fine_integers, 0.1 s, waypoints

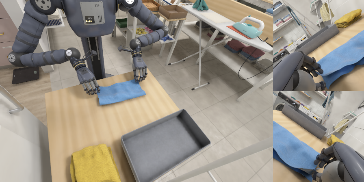R 466 -109 830, 41 17 -89, 89 12 44, 15, tips 15 33 124, 22 63 125, 3 63 125, -13 64 122, -29 66 110. L 467 140 829, 41 -17 -90, -90 11 -43, 18, tips 15 -30 124, 22 -62 125, 3 -64 126, -13 -64 122, -29 -67 110. Base. Camera 929 -160 1389, -52 36 -77, 44 89 12
46645,-10854,83021,18610,21830,6054,1456,1454,3339,12375,2171,6256,12528,342,6334,12526,-1281,6421,12199,-2862,6648,11026,46653,14029,82930,-18754,21752,-5986,1766,1495,-3049,12399,2178,-6205,12515,268,-6426,12590,-1329,-6375,12197,-2852,-6682,11011,0,0,0

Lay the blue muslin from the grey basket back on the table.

46299,-11009,83003,18678,21881,5964,3250,1514,2264,12438,2116,7025,12537,362,6683,12534,-1280,6884,12198,-2770,7073,10932,46211,14190,82914,-18762,21751,-5990,3428,1534,-2255,12432,2069,-7074,12510,360,-6967,12544,-1250,-6941,12122,-2778,-7179,10929,-26,0,1
